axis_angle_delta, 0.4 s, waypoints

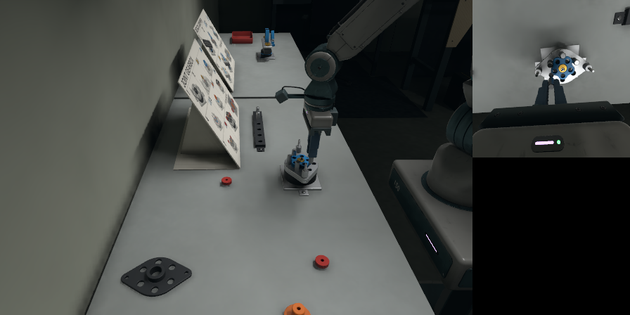R 403 -79 108, 1 0 -100, 1 -100 0, 10. Camera 572 650 563, 2 -84 -55, -100 -2 -1

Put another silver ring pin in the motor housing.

position: 0.0 -0.1 -0.6; rotation: -0.75 -0.13 0.65 0.1; gripper: 0.0
